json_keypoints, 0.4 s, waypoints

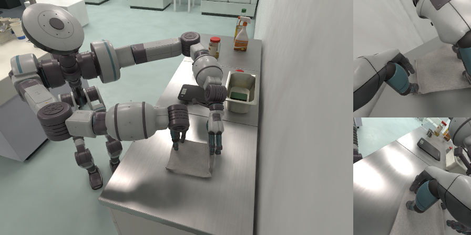R 689 335 25, 9 -9 -99, -73 68 -13, 36, tips 21 30 153, 30 86 154, 6 86 154. L 796 458 31, 28 -15 -95, -85 42 -32, 36, tips 22 -30 153, 30 -86 154, 6 -87 154. Camera 1319 -7 805, -67 36 -66, 47 88 0
{"right": {"points": [678.4, 346.2, 144.0, 709.5, 316.5, 28.5, 668.7, 354.4, 21.4], "thumb": [21.3, 29.8, 153.2], "index": [29.9, 86.3, 154.1], "middle": [5.8, 86.4, 154.1]}, "left": {"points": [762.1, 475.2, 144.8, 772.1, 469.8, 22.1, 819.8, 445.9, 39.9], "thumb": [21.5, -29.8, 153.2], "index": [29.6, -86.3, 154.3], "middle": [6.0, -86.6, 154.2]}}

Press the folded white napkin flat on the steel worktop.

{"right": {"points": [678.2, 347.2, 142.5, 710.1, 317.0, 27.2, 668.5, 355.7, 19.8], "thumb": [21.2, 29.5, 153.2], "index": [29.9, 89.3, 154.7], "middle": [5.8, 87.0, 154.5]}, "left": {"points": [769.9, 484.0, 144.7, 779.5, 478.7, 21.9, 827.8, 454.5, 39.9], "thumb": [21.7, -28.9, 153.4], "index": [29.6, -86.7, 154.3], "middle": [5.9, -87.1, 154.7]}}
